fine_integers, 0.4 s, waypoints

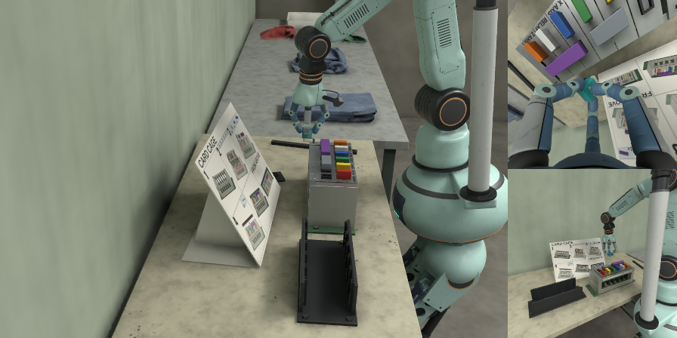R 348 76 1071, 0 -13 -99, 90 44 -5, 18, tips 0 -21 146, 6 3 141, -19 12 147. Base. Camera 378 1618 1668, 7 -90 -42, -100 -8 1
34802,7563,107065,16241,26003,-1655,1823,0,-2125,14634,638,339,14146,-1939,1215,14680,0,0,0

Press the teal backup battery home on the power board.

30169,18997,106464,14728,22700,-7366,293,0,-1179,14213,629,333,14149,-991,-112,14106,-3,3,0
